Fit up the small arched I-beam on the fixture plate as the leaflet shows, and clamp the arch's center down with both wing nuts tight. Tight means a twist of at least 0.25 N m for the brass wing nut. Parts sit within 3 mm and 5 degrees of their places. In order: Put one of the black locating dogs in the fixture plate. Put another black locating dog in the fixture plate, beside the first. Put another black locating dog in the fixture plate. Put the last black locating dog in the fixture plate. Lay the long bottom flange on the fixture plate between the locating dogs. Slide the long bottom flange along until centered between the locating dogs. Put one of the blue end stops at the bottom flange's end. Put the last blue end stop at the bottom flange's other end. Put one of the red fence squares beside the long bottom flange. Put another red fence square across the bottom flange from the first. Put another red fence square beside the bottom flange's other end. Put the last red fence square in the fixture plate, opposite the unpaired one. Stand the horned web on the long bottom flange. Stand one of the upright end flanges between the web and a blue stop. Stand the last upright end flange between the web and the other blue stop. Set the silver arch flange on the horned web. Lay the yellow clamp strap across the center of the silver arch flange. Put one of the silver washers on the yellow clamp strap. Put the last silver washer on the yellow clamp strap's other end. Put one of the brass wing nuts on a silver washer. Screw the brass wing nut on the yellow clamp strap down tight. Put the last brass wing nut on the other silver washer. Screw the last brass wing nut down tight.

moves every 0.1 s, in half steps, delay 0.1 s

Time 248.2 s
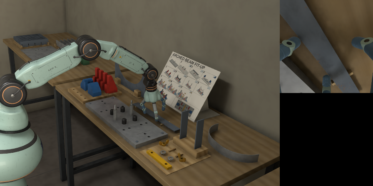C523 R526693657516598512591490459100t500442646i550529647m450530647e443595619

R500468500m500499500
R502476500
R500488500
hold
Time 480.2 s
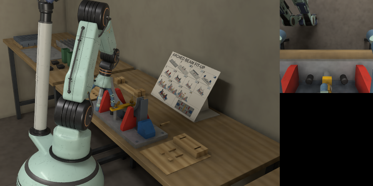C523 R453667626477596483490515598142t500418646i571541647m425537646e458550571

R503500538
R517500536m502502500
R527500528m499505499
R534502518m497506499
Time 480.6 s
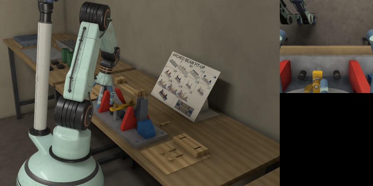C523 R454667634477596483490515598142t500418646i571541647m433532649e458552577

R537502503m496508498
R539500491m495509497
R533500478m494507497
R525500469m493504497
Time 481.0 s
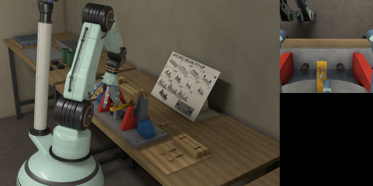C523 R462667634477596484489514598142t500418646i571541647m434542648e461554578

R512500463m493502497
R499500462
R488500466m497498499
R477500472
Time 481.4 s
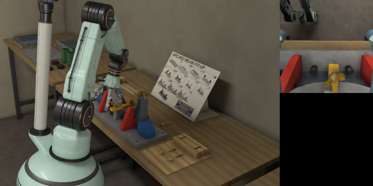C523 R463667626477596484489514598142t500418646i571541647m427548644e461551573

R466500482m501495502
R462500493m503493503
R462500505m505492504
R464500517m508492505
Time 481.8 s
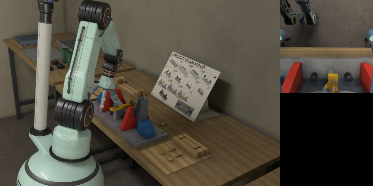C523 R457667623477596484489514598142t500418646i571541647m421544643e459550570

R474500527m510494505
R484502535m510496504
R497502539
R511500537m504501501
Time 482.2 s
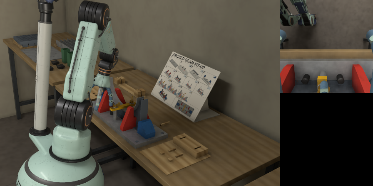C523 R452668629477596483490515598142t500418646i571541647m430534648e458551574

R523500528m501504500
R531500517m499506499
R529500505m497508498
R524502498m494510496
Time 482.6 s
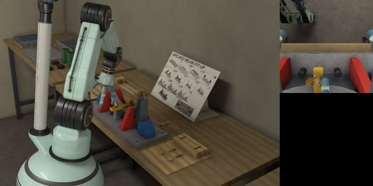C523 R457667634477596483489515598141t500418646i571541647m438534650e459553578

R514502498m489510495
R508502499m484509493
Rm481509492
Rm479509491
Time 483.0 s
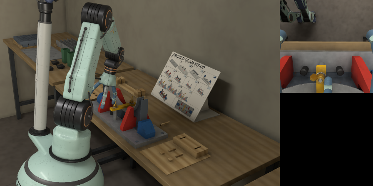C523 R458667633477596483489514598140t500418646i571541647m442539651e460553577

Rm477509490
Rm476510489
Rm474510488
R511502504m473510487
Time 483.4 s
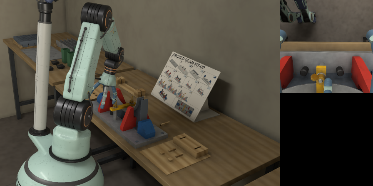C523 R458667633477596483489514598142t500418646i571541647m439540650e460553577

R513500504m473509486
R514500501m473508486
Rm473508485
Rm472508485
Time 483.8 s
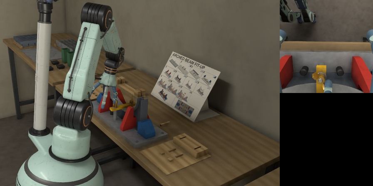C523 R459667633477596483488514598142t500418646i571541647m436543649e460553578

Rm471508484
Rm470507484
Rm471506483
R507500503m471506483
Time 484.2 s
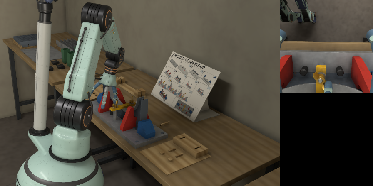C523 R459667633477596483487514598142t500418646i571541647m432545648e460553578

R499500506499506496500m472505483
R491494508m474503485
R485484507m477501487
R486466502500506498500m486497492
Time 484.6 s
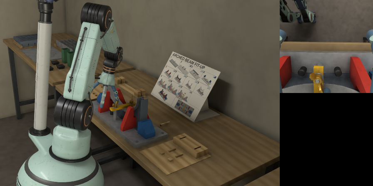C523 R457667634477596483489515598142t500418646i571541647m411548636e460553578

R490448500m513494509
R495430497m522494513
R502416489500498500500m521496512
R507404484500498502500m512497506
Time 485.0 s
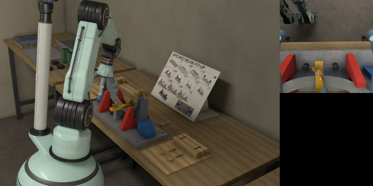C523 R455654634478596483491515598142t500418646i571541647m421543642e458550572

R511398482500498502500
R513402481
R511414484
R508434488
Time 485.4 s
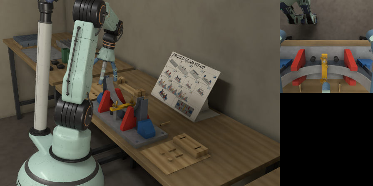C523 R457633630478596484489514598142t500418646i571541647m428541646e456546560

R505454493
R504474497
R502490500
hold
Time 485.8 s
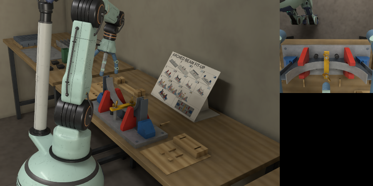C523 R458624628478596484489514598142t500418646i571541647m428541646e455545556

hold
hold
hold
hold
